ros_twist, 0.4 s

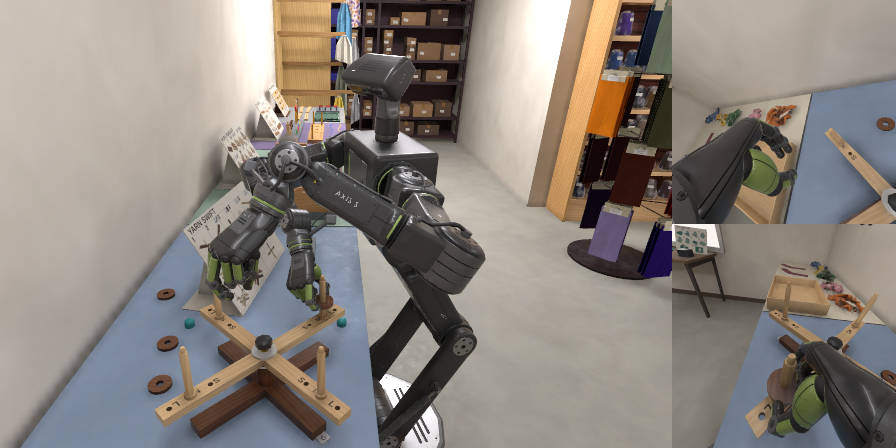R 239 207 151, -42 24 -87, 49 87 1, 32, tips 16 15 109, 16 78 108, 6 45 63, -10 43 56, -22 42 51. L 441 436 374, 0 0 -100, -90 -44 0, 22, tips 15 -28 124, 24 -66 125, 6 -66 125, -10 -41 66, -21 -39 60. Base. Camera 438 1068 772, -23 -88 -42, -97 25 1

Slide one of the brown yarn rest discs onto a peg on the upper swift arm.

right_twist: {linear: {x: -0.003, y: 0.007, z: -0.077}, angular: {x: 0.00, y: 0.00, z: 0.00}}
right_gripper: {position: 0.017}
right_thumb: {thumb_x: 0.000, thumb_y: 0.000, thumb_z: 0.000}
right_index: {index_x: 0.000, index_y: 0.000, index_z: 0.000}
right_middle: {middle_x: 0.000, middle_y: 0.000, middle_z: 0.000}
right_ring: {ring_x: 0.000, ring_y: 0.000, ring_z: 0.000}
right_little: {little_x: 0.000, little_y: 0.000, little_z: 0.000}
left_twist: {linear: {x: 0.000, y: 0.000, z: 0.000}, angular: {x: 0.00, y: 0.00, z: 0.00}}
left_gripper: {position: 0.022}
left_thumb: {thumb_x: 0.000, thumb_y: 0.000, thumb_z: 0.000}
left_index: {index_x: 0.000, index_y: 0.000, index_z: 0.000}
left_middle: {middle_x: 0.000, middle_y: 0.000, middle_z: 0.000}
left_ring: {ring_x: 0.000, ring_y: 0.000, ring_z: 0.000}
left_little: {little_x: 0.000, little_y: 0.000, little_z: 0.000}
cmd_vel: {linear: {x: 0.000, y: 0.000}, angular: {z: 0.000}}
